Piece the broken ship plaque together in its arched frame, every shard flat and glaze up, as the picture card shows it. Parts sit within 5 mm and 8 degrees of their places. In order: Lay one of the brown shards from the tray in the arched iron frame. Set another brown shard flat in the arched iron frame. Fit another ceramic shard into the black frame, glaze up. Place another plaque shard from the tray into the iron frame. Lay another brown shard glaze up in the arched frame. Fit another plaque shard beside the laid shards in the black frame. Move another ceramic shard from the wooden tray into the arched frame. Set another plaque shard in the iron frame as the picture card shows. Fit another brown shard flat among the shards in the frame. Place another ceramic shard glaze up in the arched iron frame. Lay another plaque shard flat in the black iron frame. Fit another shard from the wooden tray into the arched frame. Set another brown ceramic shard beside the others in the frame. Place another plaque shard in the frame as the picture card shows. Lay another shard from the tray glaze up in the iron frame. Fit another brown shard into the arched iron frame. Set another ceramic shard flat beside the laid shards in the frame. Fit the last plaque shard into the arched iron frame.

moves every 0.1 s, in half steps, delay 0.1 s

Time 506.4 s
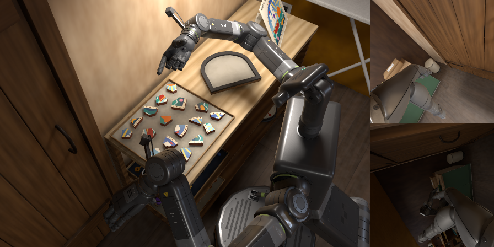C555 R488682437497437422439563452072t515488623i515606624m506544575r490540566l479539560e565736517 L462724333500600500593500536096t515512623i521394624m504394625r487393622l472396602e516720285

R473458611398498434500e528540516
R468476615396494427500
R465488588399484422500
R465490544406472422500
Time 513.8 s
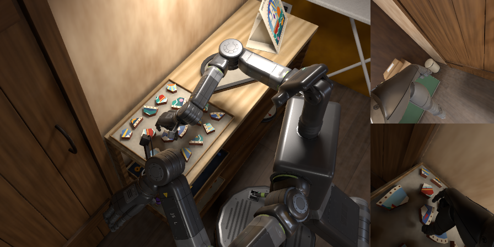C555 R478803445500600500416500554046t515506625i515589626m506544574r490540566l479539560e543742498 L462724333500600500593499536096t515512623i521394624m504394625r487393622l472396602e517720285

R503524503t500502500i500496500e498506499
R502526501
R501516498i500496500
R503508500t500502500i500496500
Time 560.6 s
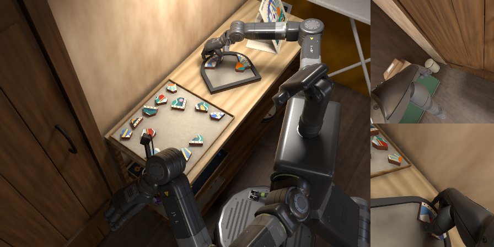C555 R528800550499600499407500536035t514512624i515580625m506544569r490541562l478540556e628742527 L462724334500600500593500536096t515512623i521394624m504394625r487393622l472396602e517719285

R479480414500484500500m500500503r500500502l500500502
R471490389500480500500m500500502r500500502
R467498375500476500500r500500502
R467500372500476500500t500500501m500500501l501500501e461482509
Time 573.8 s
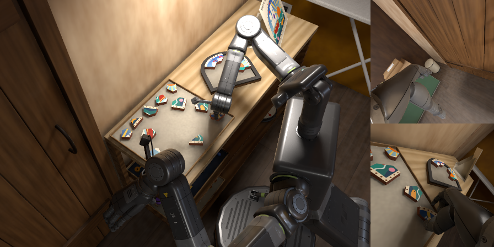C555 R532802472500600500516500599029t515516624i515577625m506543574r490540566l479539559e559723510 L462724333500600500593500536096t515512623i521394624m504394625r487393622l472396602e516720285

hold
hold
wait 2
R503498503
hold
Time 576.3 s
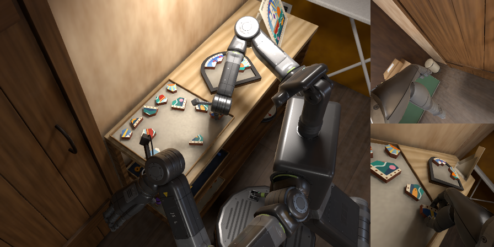C555 R532804473500600500516500599017t515524624i515568625m507544567r490540560l479540554e559723510 L462724333500600500593500536096t515512623i521394624m504394625r487393622l472396602e517719285

R512454542t500511497i501489497m500500497r500501498l500501498
R517472572m500501498
R525488600r499501499l500501499
R529496617t501511498m500501499e616518552
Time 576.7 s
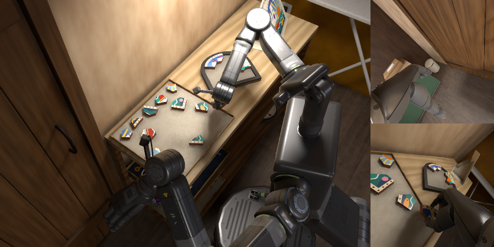C555 R534795481500600500516500599017t515524624i515567625m507544564r491541557l478541551e570719516 L462724333500600500593499536096t515512623i521394624m504394625r487393622l472396602e517719285

R533498625e624520543
R531498627r500502499
R531498627
R529498627
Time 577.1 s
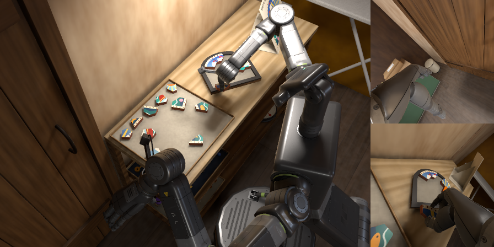C555 R539794507500600499516501599017t515524624i515567625m507545563r490542556l478542551e596724526 L462724334500600500593500536096t515512623i521394624m504394625r487393622l472396602e517719285

R529500627
R530502628e582554502
R530504628
R529508627
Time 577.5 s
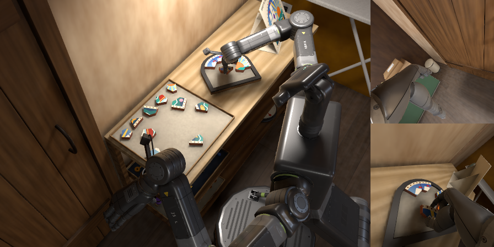C555 R545795534500600499516501599017t515524624i515567625m507545563r490543556l478542551e617735528 L462724334500600500593500536096t515512623i521394624m504394625r487393622l472396602e517719285

R527512620
R524514602
R518510581
R510504550
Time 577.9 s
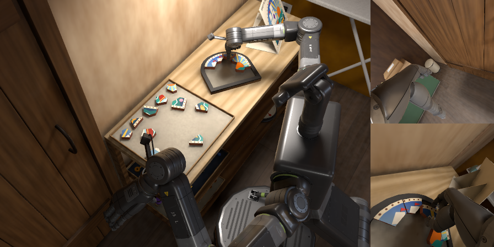C555 R551798559500600499516501599017t515524624i515567625m507545563r490543556l478542551e625740527 L462724334500600500593500536096t515512623i521394624m504394625r487393622l472396602e516720285

R503500524
hold
hold
hold
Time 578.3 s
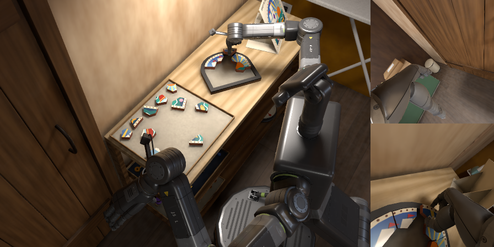C555 R552799566500600500516500599017t515524624i515567625m507545563r490543556l478542551e626741527 L462724334500600500593500536096t515512623i521394624m504394625r487393622l472396602e516720285

hold
hold
R498498496
hold
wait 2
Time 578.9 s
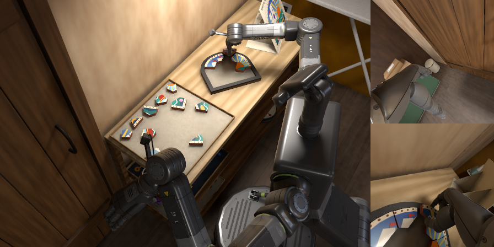C555 R552799566500600500516500599017t515524624i515567625m507545563r490543556l478542551e626741527 L462724334500600500593500536096t515512623i521394624m504394625r487393622l472396602e516720285

R498504499500498500500t500509498i501492498
R498512499500498503500t500507499i501494499
R498514499500498503500t500506499i501495499m500500501r500500501l500500501
R498508496t500505499i501496499m500500502r500499502
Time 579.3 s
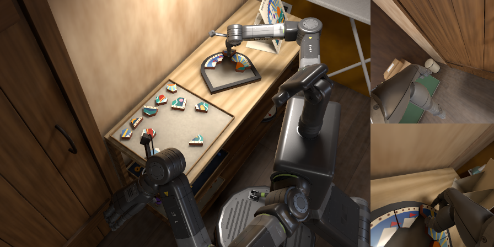C555 R551801566499600500515500599018t515524624i515568625m507545563r490543556l478542551e626741527 L462724334500600500593500536096t515512623i521394624m504394625r487393622l472396602e516720285

R499502492t500504499m500499503r500499502l501499502
R499502489m500499503r500499502l501499502
R499504492i500497500m500499503r500499502l501499502
R500506497t500503500r500499502l500499502
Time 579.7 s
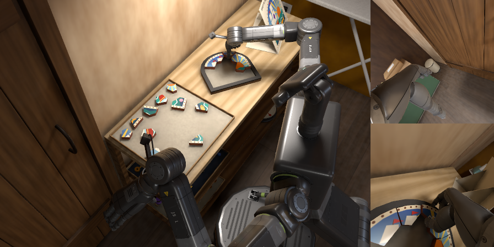C555 R551803564498600500515500599018t515523624i515568625m507544566r490542559l479541553e626741527 L462724334500600500593500536096t515512623i521394624m504394625r487393622l472396602e516720285

R500506500m500500502r500500502
R500506500
Rm500500502r500500501l501500501
R501500498
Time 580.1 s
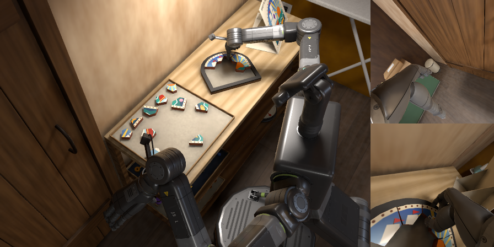C555 R551804565499600500515500599018t515523625i515569626m507543568r490541561l478540555e625741527 L462724334500600500593500536096t515512623i521394624m504394625r487393622l472396602e516720285

Rr500500501
Rt501503499l500500501
hold
hold
Rt500501500i500498500
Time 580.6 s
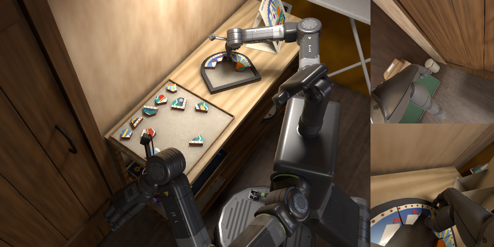C555 R551805565498600500515500599018t515523624i515569626m507543569r490541562l479540556e625741527 L462724334500600500593500536096t515512623i521394624m504394625r487393622l472396602e516720285

R498496499t499500500i500499500
R498492499t499499500i500501500
R501488498t500498500i500502500
R500476497t500497500i500503500
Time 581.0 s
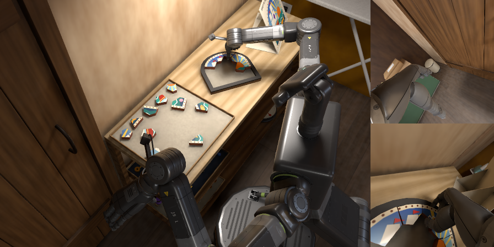C555 R551804565498600500515500599019t514522624i515570626m507543569r490541562l479540556e625741527 L462724334500600500593500536096t515512623i521394624m504394625r487393622l472396602e516720285

R494466492500498500500t500494500i500507500m500500502r500499501l500500501
R478466476500490500500t500490500i500511499r500500502l500500502
R457470458500484500500t500492500m500500504r500499503
R434482436501476498500i500505500r500500502
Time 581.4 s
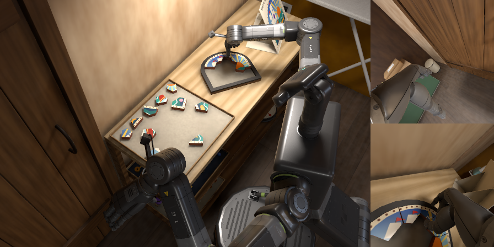C555 R549799562498600500512501599029t514517624i515577626m507543571r490541563l478540557e625741527 L462724334500600500593500536096t515512623i521394624m504394625r487393622l472396602e516720285

R414492419501468498500r500500502l500500501
R403496407500462500500r500500501
R400498404498462499500
R400498404500462500500l501499501e412472499
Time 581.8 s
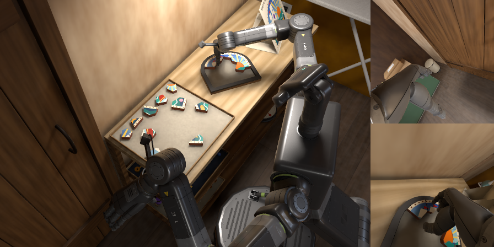C555 R532796546499600500490500599036t514512624i515582626m507543574r490541565l478540559e614736529 L462724334500600500593500536096t515512623i521394624m504394625r487393622l472396602e516720285

R401498403499462502500e411470493
R403498404499462502500e407474486
R403498404500462500500
R400496404500462500500
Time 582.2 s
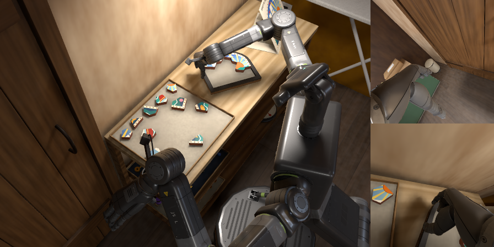C555 R511796525500600500463500593036t514511624i515582626m507543574r490540566l479539560e595730527 L462724334500600500593500536096t515512623i521394624m504394625r487393622l472396602e517719285

R400498404499462502500e405490469
R401498403499462502500e406488462
R403496404500462500500e410494458
R403496404502462501500e412498452
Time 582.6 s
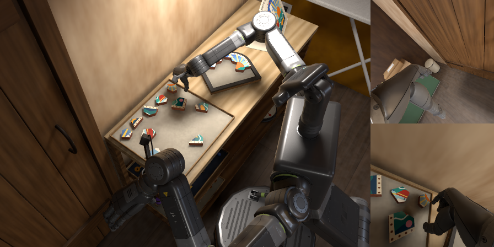C555 R490797504500600499438501579036t514511624i515582626m507543574r490540566l479539560e574728520 L462724334500600500593500536096t515512623i521394624m504394625r487393622l472396602e517719285

R403496407500462503500e416502447
R403498407499464502500e419506441
R402498406499462502500e421510435
R402502406500462503500e423518430
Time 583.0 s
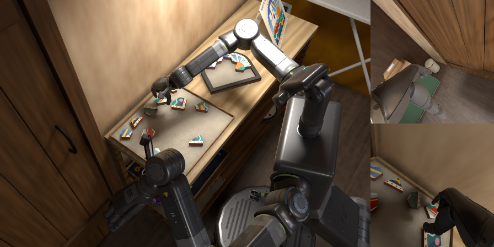C555 R469796484501600500419501558036t514511624i515582626m507543574r490540566l479539560e555728508 L462724333500600500593500536096t515512623i521394624m504394625r487393622l472396602e517719285

R402506409500462503500e429524423
R405514411502464501500
R409516415502466501500
R425520428499470502500
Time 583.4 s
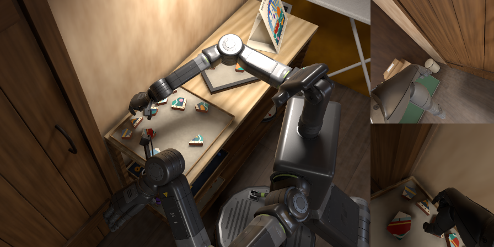C555 R447798463501600500406501533036t514511624i515582626m507543574r490540566l479539560e540733491 L462724333500600500593500536096t515512623i521394624m504394625r487393622l472396602e517719285

R440516447499476502500
R465510470500486503500
R483504489500494503500
hold
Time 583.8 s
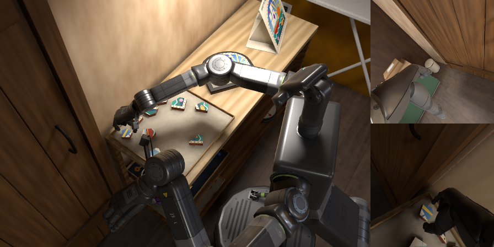C555 R434802449501600500401501516036t514512624i515582626m507543574r490540566l479539560e531741475 L462724333500600500593499536096t515512623i521394624m504394625r487393622l472396602e517719285

hold
hold
R503498500
R503500500t500503500i500497500
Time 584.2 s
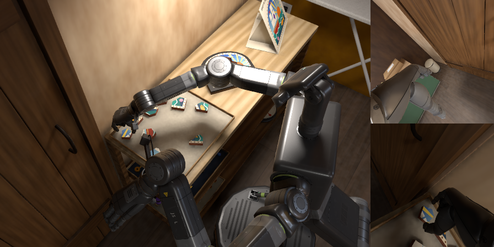C555 R433803449500600500401500515036t514511624i515582626m507543574r490540566l479539560e531742474 L462724333500600500593500536096t515512623i521394624m504394625r487393622l472396602e517719285

R503512500t500505500i500495500
R503522503
R503524503t500504500i500495500
R503516503t500504500i500494500
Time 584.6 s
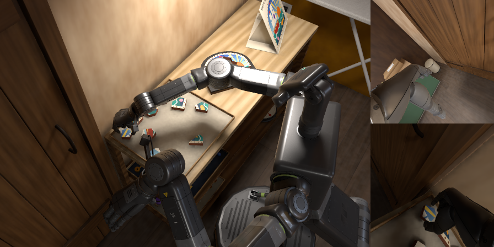C555 R433806449500600500401500515030t514516624i515577626m507543574r490540566l479539560e531743474 L462724333500600500593499536096t515512623i521394624m504394625r487393622l472396602e517719285

R502508501i500494500
Rt500504500i500494500
Rt501500500i500498500
Rt501505500i501494499l500500499
